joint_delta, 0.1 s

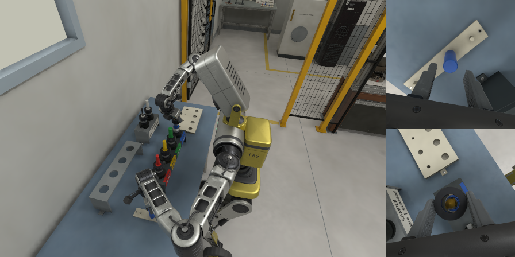R joints 124 21 -117 107 -61 100 2, 354 -154 226, -16 -47 -87, -95 33 0, 49. L joints 97 78 -107 124 -94 81 -99, 342 314 96, 0 0 -100, 57 -82 0, 44. Torso joints 391. Base. Camera 84 749 980, 14 -74 -66, -98 -21 3

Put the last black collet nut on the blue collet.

R475497488507479477512488 B500500500
